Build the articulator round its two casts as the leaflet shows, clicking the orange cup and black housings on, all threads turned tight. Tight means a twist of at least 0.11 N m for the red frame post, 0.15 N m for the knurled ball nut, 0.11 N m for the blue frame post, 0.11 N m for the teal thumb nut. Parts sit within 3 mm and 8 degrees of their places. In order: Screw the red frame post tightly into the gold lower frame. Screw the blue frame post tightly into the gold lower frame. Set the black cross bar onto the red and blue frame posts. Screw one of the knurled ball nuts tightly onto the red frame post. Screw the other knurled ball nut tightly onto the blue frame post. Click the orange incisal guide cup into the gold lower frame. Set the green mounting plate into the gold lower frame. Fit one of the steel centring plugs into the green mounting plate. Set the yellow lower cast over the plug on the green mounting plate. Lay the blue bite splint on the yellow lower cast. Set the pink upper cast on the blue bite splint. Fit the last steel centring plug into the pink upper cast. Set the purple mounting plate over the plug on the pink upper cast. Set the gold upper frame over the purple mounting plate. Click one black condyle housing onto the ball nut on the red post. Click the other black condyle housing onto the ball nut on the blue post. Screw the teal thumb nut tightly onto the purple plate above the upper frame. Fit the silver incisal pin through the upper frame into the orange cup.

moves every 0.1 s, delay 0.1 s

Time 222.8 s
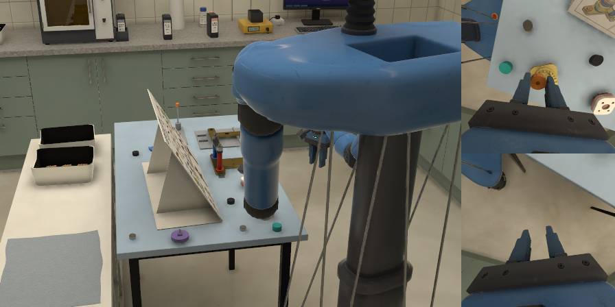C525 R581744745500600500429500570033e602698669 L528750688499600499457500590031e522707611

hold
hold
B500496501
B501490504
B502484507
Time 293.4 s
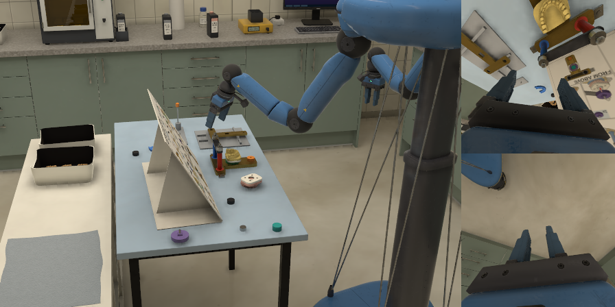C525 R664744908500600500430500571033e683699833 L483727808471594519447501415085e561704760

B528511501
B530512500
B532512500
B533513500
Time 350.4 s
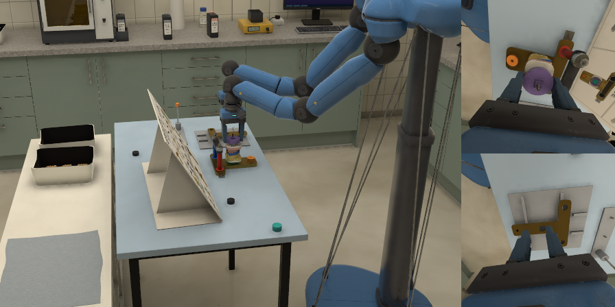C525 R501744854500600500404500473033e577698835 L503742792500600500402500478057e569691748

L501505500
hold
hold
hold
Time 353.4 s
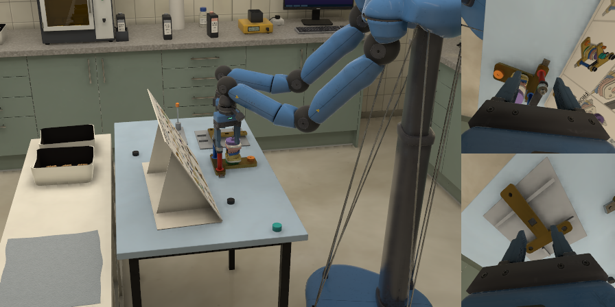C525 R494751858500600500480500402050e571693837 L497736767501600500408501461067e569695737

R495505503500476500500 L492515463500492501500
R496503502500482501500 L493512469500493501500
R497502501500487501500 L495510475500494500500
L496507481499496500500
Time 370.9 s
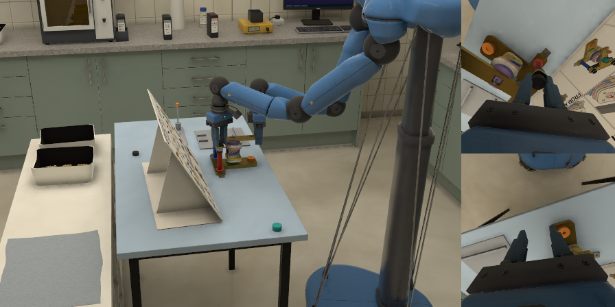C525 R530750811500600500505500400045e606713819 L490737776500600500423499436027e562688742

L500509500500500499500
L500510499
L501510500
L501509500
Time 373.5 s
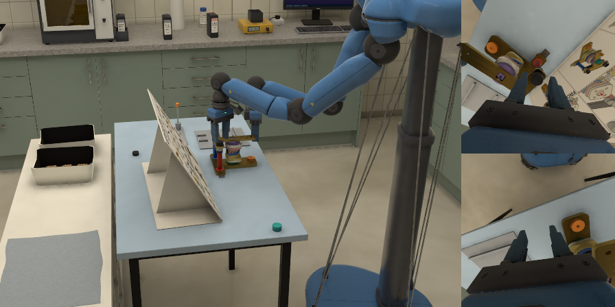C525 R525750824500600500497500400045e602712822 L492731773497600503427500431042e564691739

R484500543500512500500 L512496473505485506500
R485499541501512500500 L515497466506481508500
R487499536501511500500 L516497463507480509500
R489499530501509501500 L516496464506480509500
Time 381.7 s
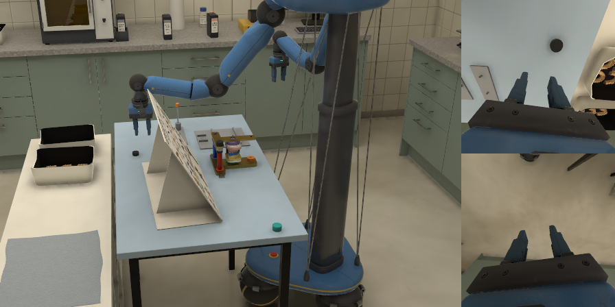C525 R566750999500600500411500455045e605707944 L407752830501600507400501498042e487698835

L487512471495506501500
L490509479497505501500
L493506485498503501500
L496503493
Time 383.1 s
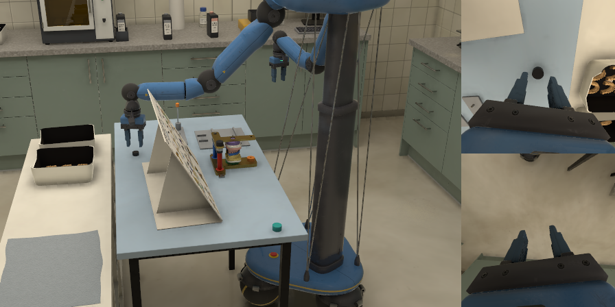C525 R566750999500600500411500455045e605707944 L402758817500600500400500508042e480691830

L500517500501500500500
L499517500
L500515500
L501511500
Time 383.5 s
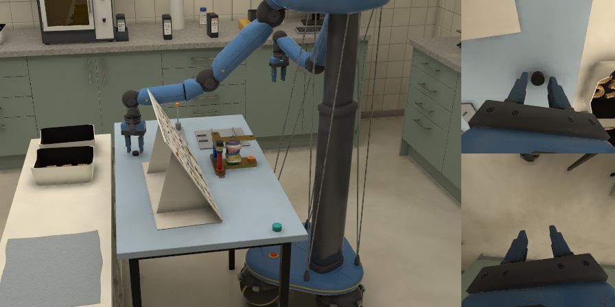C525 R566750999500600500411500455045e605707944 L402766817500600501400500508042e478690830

L500505500
hold
L500499500
hold
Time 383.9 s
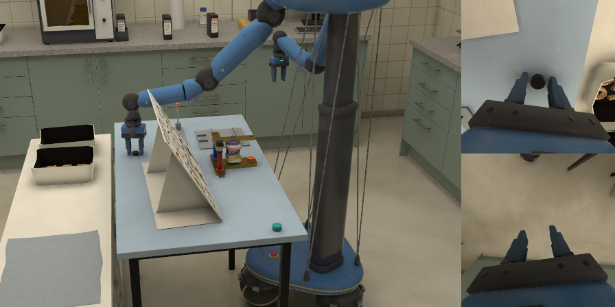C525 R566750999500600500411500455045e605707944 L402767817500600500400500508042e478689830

L500500500500500500460
L500500500500500500460
L500499500500500500460
L501499500500500500466
hold
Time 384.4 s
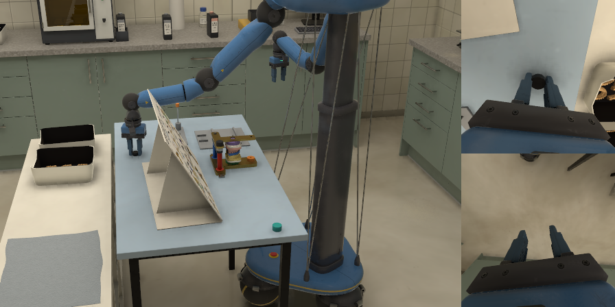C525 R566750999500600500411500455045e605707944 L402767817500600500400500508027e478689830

L500500500
hold
hold
hold
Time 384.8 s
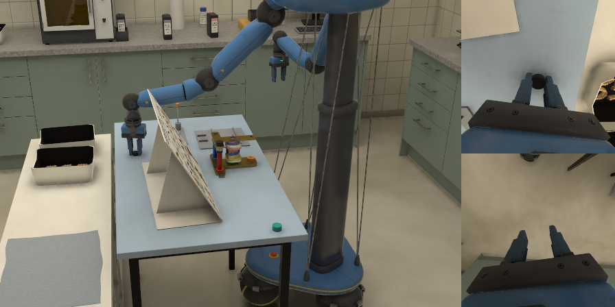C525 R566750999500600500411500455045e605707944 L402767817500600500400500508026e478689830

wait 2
L500491500
L501482501
L503480506
L505483514
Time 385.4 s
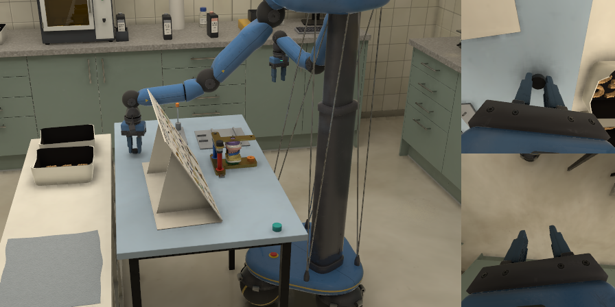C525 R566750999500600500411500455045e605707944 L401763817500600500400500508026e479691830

L507486524
L511491534
L514492543500501500500
L516492549
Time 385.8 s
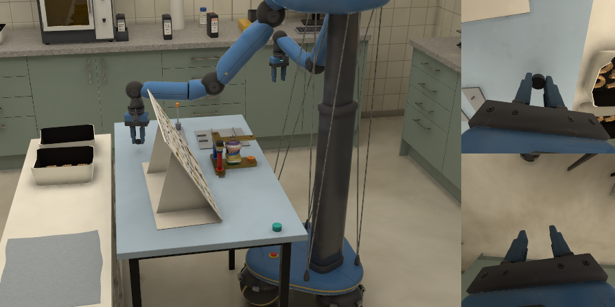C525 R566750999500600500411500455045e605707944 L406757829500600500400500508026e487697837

L517492551
L518492551
L518492550
L519492550
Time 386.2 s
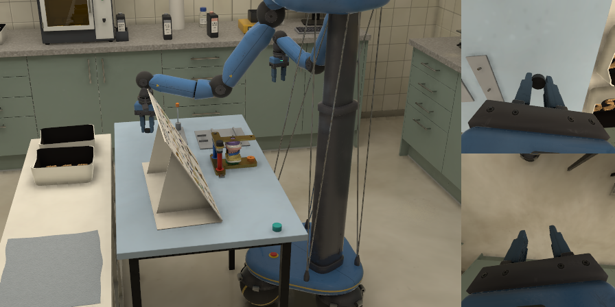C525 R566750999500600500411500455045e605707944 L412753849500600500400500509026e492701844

L519491550
L520492550
L521492550
L523492549
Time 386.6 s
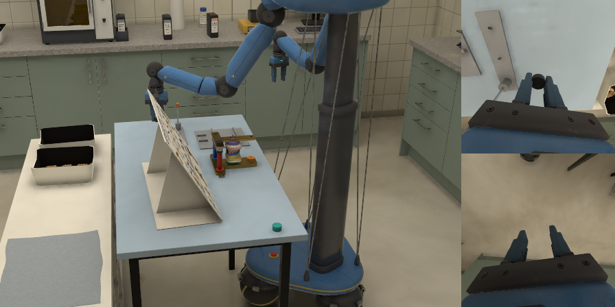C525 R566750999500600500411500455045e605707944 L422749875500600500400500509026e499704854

L524491548
L525491548
L526491547
L527491546
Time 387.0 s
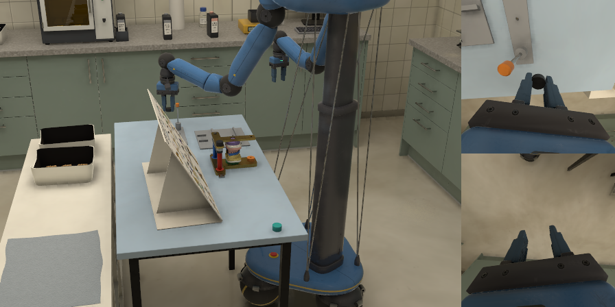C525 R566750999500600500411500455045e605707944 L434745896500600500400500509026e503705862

L527491546
L529491546
L530491545
L531491544
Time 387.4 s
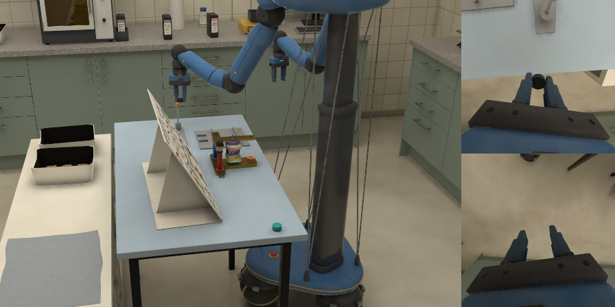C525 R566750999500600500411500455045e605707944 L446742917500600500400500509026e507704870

L532491542
L533491542
L534491542501501500500
L535492541
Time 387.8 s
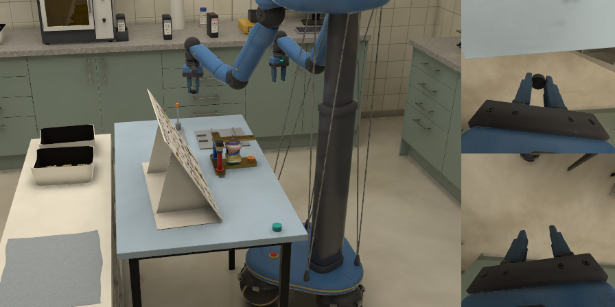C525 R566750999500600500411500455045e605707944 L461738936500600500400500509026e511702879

L536492540
L536491540
L537491539
L537491538
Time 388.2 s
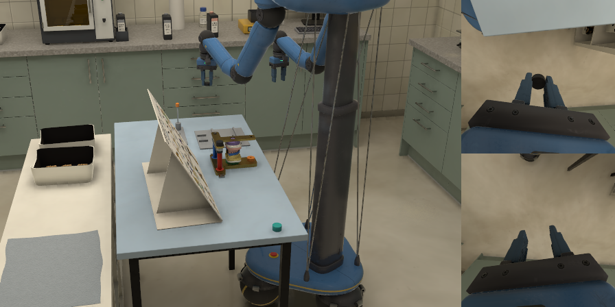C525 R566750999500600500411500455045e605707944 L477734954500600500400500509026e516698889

L536491537
L534492534
L529493528
L524494523
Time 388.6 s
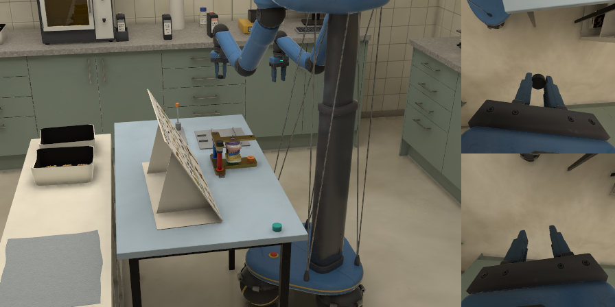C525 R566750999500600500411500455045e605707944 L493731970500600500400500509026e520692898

L518496518
L512497512
L506498505
hold
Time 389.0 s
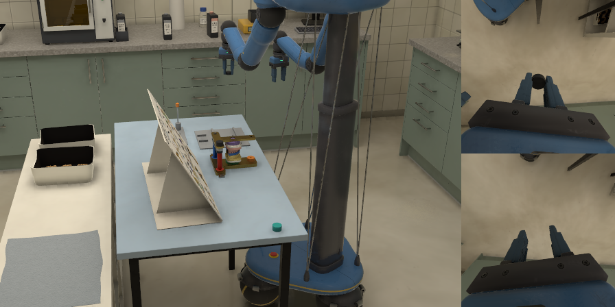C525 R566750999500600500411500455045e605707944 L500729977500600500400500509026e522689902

hold
hold
L500500500 B499500502
B497501508
B494502517
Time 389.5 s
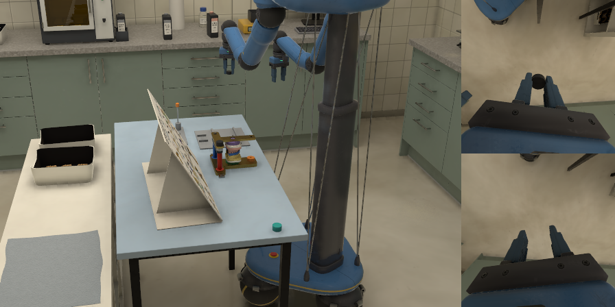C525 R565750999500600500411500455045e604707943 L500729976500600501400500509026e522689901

B491503527
B488504536
B485505543
B483505550
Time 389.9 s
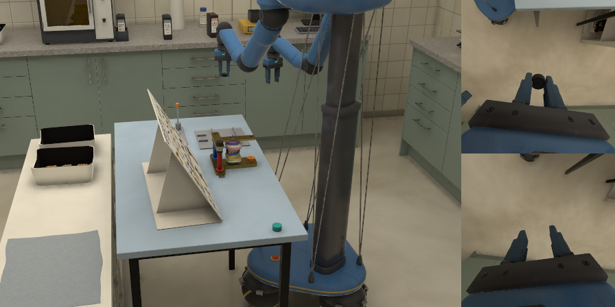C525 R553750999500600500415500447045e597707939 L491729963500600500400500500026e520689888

B481505558
B478506564
B476506569
B475506572
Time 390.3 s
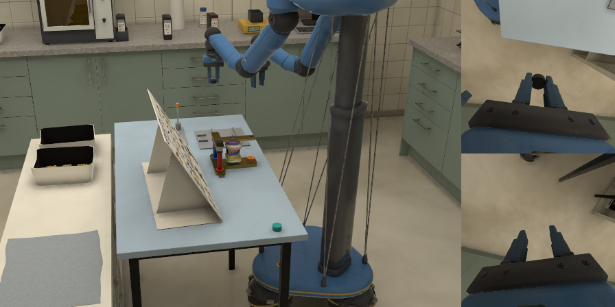C525 R531751985500600500427500432045e586707929 L478729933500600500402500481026e521689864

B475507576
B474507578
B473507579
B473507579
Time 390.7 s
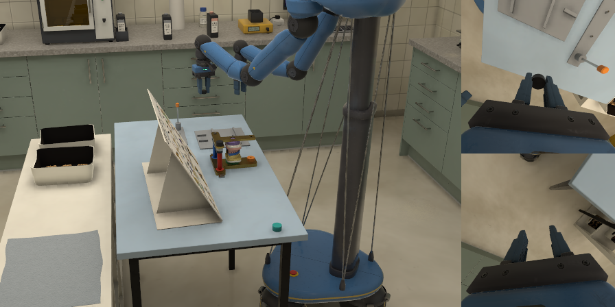C525 R509750955500600500445500417045e576707914 L469729892500600501409500458026e528689835

B474507578
B474507575
B475507572
B477506568
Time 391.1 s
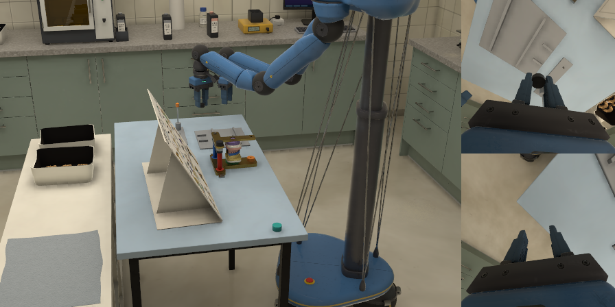C525 R496750926500600500464500407045e570707901 L470729856500600501420500440026e537689815

B479505562
B481505556
B484505549
B486504542
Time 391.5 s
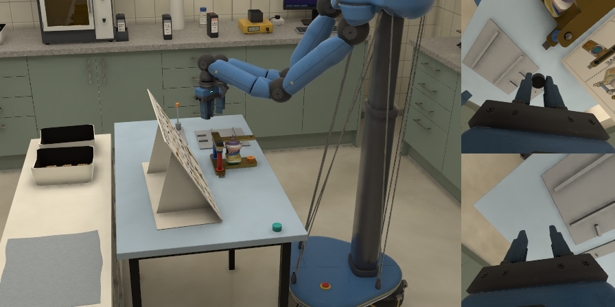C525 R490750896500600500483500402045e567707887 L478729822499600501433500426026e551689796

B489503534
B492503525
B495502515
B498501506
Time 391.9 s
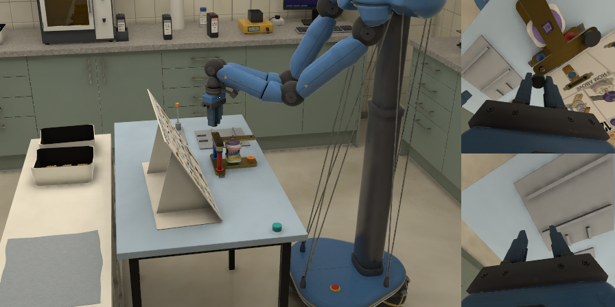C525 R488750878500600500494500400045e567707878 L486729804499600500442500419026e562689786

hold
hold
hold
hold
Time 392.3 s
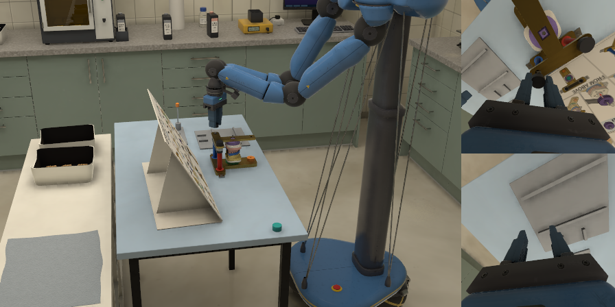C525 R488750878500600500495500400045e567707878 L485729804499600500442500418026e562689786

hold
L501504499
L501510499
L500511499
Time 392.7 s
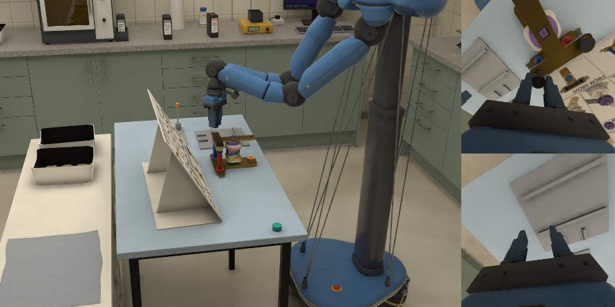C525 R488750878500600500494500400045e567707878 L486731803499600500442500418026e562690786

L500509499
L500505500
hold
L501500500
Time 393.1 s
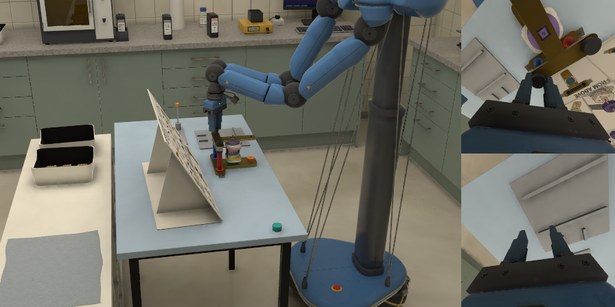C525 R488750878500600500494500400045e567707878 L486734803499600500442500418026e562690785

hold
hold
hold
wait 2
L501501500500499499500
